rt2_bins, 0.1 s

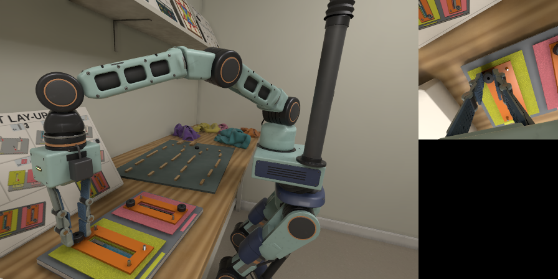R 408 569 55, 0 0 -100, -19 -98 0, 23. Base. Camera 46 845 359, 29 -93 -24, -95 -31 6

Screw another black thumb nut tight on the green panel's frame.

0 128 128 128 127 127 85 224 128 128 128
